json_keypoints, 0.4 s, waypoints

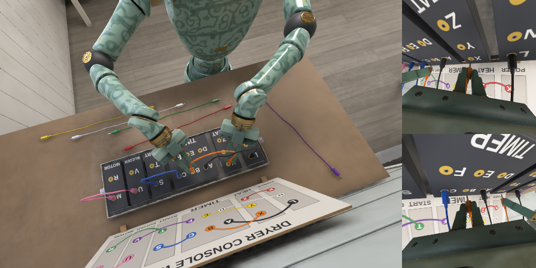R 656 -302 925, 70 39 -60, -49 87 0, 12. L 670 -166 923, 57 -41 -71, 58 81 0, 13. Base. Camera 790 -296 1534, -35 10 -93, 32 95 -2
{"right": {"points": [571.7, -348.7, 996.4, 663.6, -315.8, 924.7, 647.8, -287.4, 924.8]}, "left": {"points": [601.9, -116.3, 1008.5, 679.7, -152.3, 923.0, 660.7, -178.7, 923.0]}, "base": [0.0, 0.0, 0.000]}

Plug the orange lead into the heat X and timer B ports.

{"right": {"points": [571.9, -348.5, 976.7, 660.7, -310.2, 905.0, 650.9, -292.6, 905.1]}, "left": {"points": [602.1, -116.2, 989.0, 676.8, -157.7, 904.0, 665.1, -173.9, 904.1]}, "base": [0.0, 0.1, 0.000]}
